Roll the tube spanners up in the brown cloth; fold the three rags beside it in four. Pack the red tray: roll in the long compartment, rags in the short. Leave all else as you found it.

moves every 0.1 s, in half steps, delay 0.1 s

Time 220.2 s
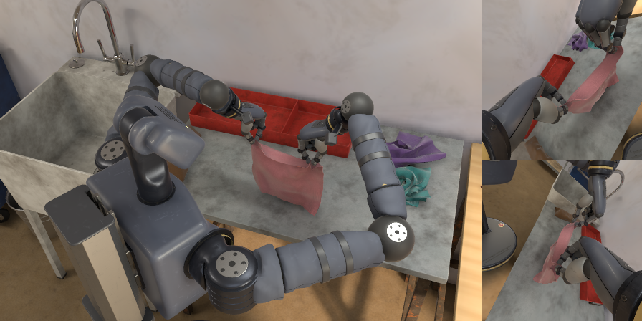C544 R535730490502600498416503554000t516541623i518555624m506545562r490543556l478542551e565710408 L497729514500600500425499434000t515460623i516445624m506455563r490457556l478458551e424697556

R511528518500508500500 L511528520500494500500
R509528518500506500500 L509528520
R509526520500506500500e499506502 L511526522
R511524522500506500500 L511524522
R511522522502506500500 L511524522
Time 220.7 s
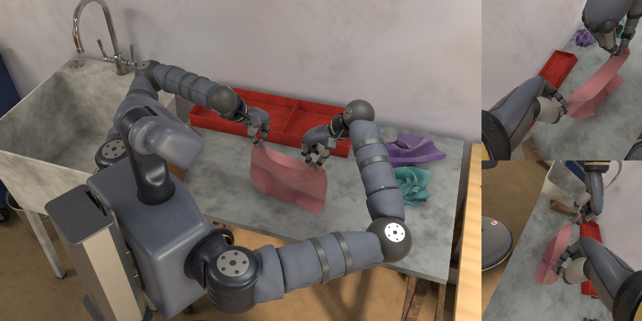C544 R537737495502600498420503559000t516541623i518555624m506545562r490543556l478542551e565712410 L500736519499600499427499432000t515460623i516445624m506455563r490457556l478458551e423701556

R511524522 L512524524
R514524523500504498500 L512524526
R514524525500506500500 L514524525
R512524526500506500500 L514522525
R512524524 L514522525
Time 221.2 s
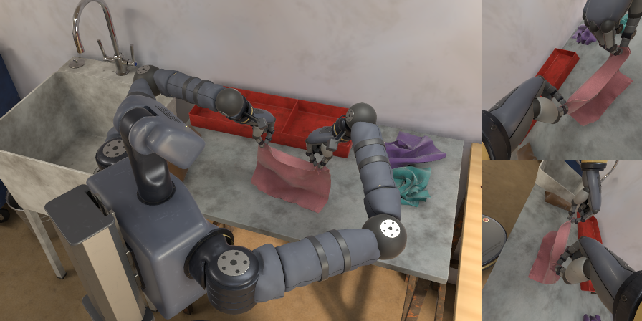C544 R541744503502600498423503564000t516541623i518555624m506545562r490543556l478542551e563715415 L504744527499600499427499432000t515460623i516445624m506455563r490457556l478458551e421706557

R512522524500504500500 L512524524
R512524524500506500500 L512524524
R514524523502506500500 L512524524
R514524523502506500500 L512524524
R511522522500506500500 L511524522500502500500
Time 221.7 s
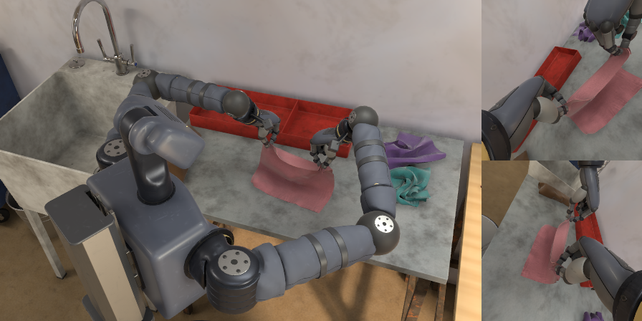C544 R545751509501600498426502567000t516541623i518555624m506545562r490543556l478542551e561718420 L507750533499600499427499432000t515460623i516445624m506455563r490457556l478458551e419710557

R511522522500506498500 L511522522500504500500
R511522522500506498500 L511522522500504500500e492504502
R511522522500506500500e492504516 L511522522500504500500
R511522522e491498514 L511520522500504500500
R511520522502504500500e491502514 L511520522500506500500
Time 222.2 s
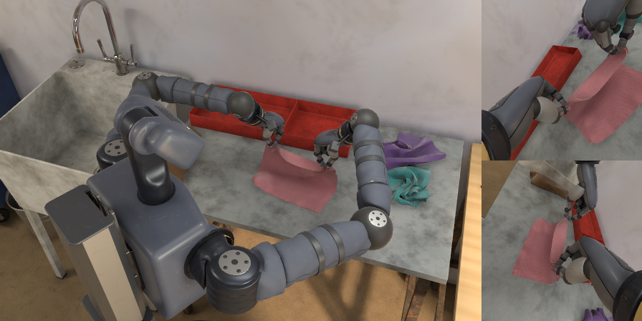C544 R548757516502600498429503571000t516541623i518555624m506545562r490543556l478542551e558719425 L511757539499600499424499435000t515460623i516445624m506455563r490457556l478458551e418712557

R511518522502506500500 L511518522
R511516520500506500500 L511516520501504498500
R511516520500506500500 L511518520501506498500
R511516520500506500500 L509516520500508500500
R511514518 L509514520500506500500
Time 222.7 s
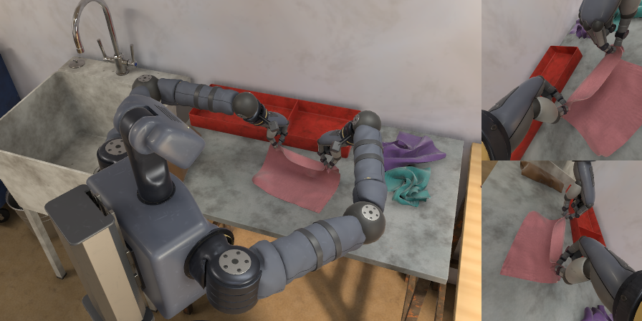C544 R552762521501600498433502575000t516541623i518555624m506545562r490543556l478542551e555721430 L514762545499600500421499439000t515460623i516445624m506455563r490457556l478458551e418714557

R509514518500504498500 L509514518500506500500
R508512517500506498500 L510512516500508500500
R508510517 L508510517500508500500
R508510515502504500500 L507510513500506498500
R504506507 L504506507
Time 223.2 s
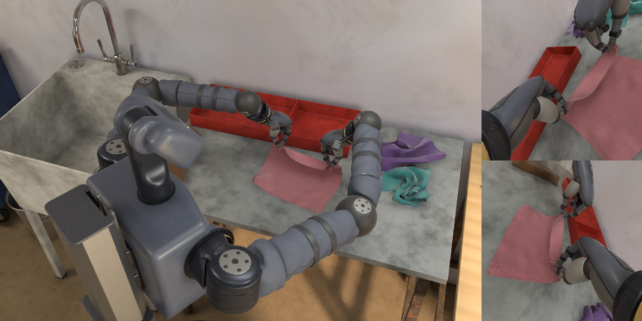C544 R554766526502600498436503577000t516541623i518555624m506545562r490543556l478542551e552721435 L516765550499600499417499445000t515460623i516445624m506455563r490457556l478458551e417716557

hold
R500498500500500500500
R500500500
R500500500
hold
L500500500
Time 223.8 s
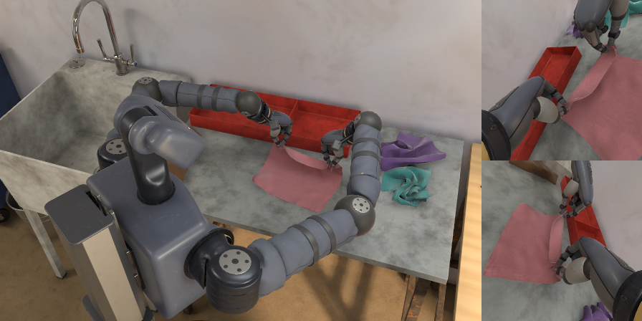C544 R554766526502600498437503577000t516541623i518555624m506545562r490543556l478542551e552721435 L517765550500600499417500445000t515460623i516445624m506455563r490457556l478458551e417716557

hold
R500498500 L500498500
R500490500 L500490500500498502500
R502480500500502500500 L502482501500496502500
R502474500 L504474501500494500500
R502472500500502500500 L504470501500494500500
R502470501 L504470501500494500500
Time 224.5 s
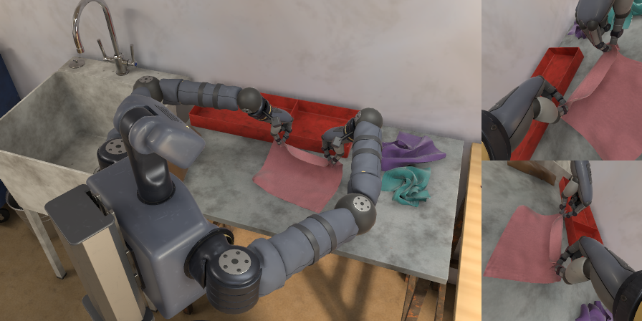C544 R555761526502600498438503578000t516541623i518555624m506545562r490543556l478542551e552719435 L517761551499600499419499442000t515460623i516445624m506455563r490457556l478458551e419714557

R504468501500502502500 L502468501500492500500
R502466500 L502466500500492502500
R501464498500502500500 L504466499500494502500
R503464497500504500500 L504464499500494500500
R504466499500504500500 L501464498500494500500
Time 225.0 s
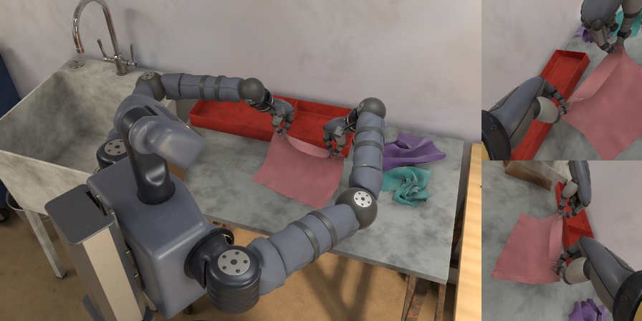C544 R555753526501600498439502579000t516541623i518555624m506545562r490543556l478542551e553715435 L518753551498600499422498437000t515460623i516445624m506455563r490457556l478458551e421711557

R502466500e503476497 L501466498500494500500e506478501
R501468498500502500500 L502468500
R503468497 L502470500500496500500
R502472500500502500500 L502472500500496500500
R502474500 L501474498500496500500
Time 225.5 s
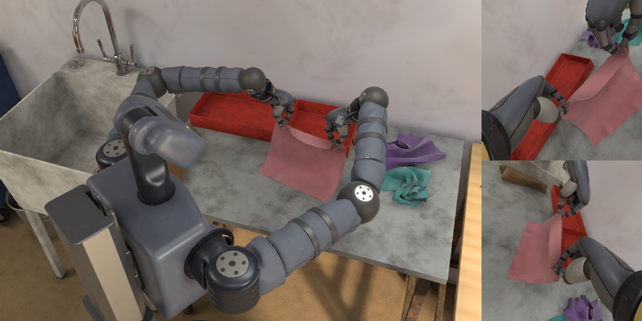C544 R556743526501600498441502581000t516541623i518555624m506545562r490543556l478542551e553709435 L519743551499600499426499433000t515460623i516445624m506455563r490457556l478458551e424706557

R500478500500502500500 L501478498
R500488498 L500488498
L500496500
R500500500
hold
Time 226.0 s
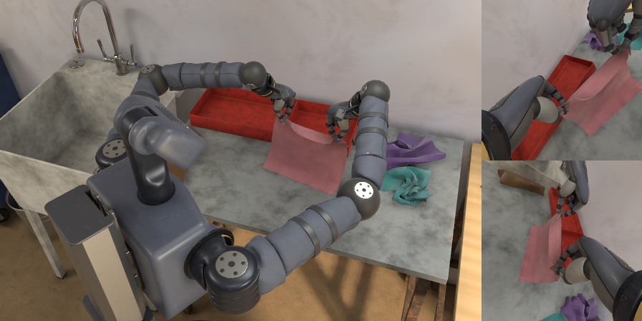C544 R556740526501600498442502581000t516541623i518555624m506545562r490543556l478542551e553708435 L519739550499600499427499432000t515460623i516445624m506455563r490457556l478458551e424705557

hold
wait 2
R500498500 L500498500
R500488500 L498488499500498500500
R498478499500498498500 L497476497
R495472497 L497472495
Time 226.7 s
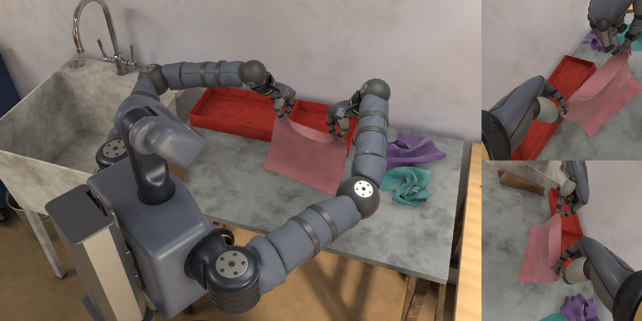C544 R556737526501600498441502581000t516541623i518555624m506545562r490543556l478542551e552706435 L519737550499600499427499431000t515460623i516445624m506455563r490457556l478458551e425704556

R495472495500498500500 L495474495
R497476495500496500500 L494476493
R496478493 L494476491502498500500
R493478489500496500500 L493476487
R492478485500494500500 L492478483500500500500
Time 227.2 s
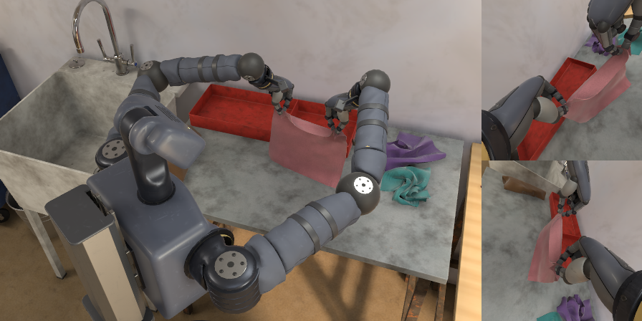C544 R555731525502600498440503580000t516541623i518555624m506545562r490543556l478542551e552704435 L517731548499600500428500431000t515460623i516445624m506455563r490457556l478458551e425701556

R491478480500494500500 L489480480500502500500
R488480474500494500500 L486480477500502500500
R484482469500494500500 L485480471500502500500
R482484467500492500500e518494471 L484484467498504500500e492488500
R481488465500492502500 L481488465e492488500
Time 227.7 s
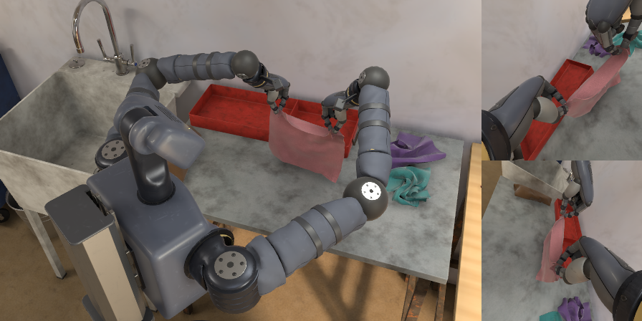C544 R551725517502600498434503575000t516541623i518555624m506545562r490543556l478542551e556702429 L513725541500600500426499433000t515460623i516445624m506455563r490457556l478458551e423698556

R481490465500492500500 L481492465500502500500e496490499
R481496465498492500500 L484496467500504502500
R484498467498492500500 L482498467
R484500467500492500500 L481500465500502500500
R481500463500492502500 L481500463500502500500
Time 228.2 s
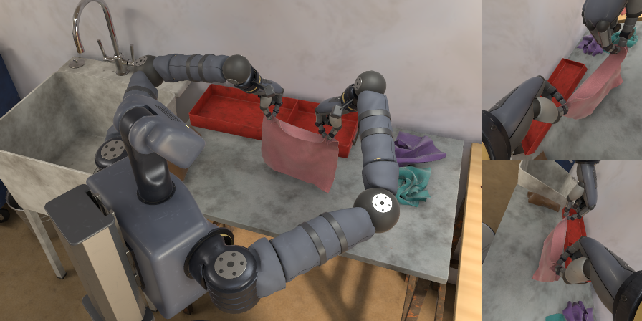C544 R546724508503600499429503570000t516541623i518555624m506545562r490543556l478542551e561703421 L508724532499600500425499434000t515460623i516445624m506455563r490457556l478458551e422697556

R478500462500490502500 L480498462500504500500
R480500462500490500500 L480498462
R481500463498492500500 L481500463
R479500464498492500500 L480500462
R478502460500492500500e510500467 L478502460
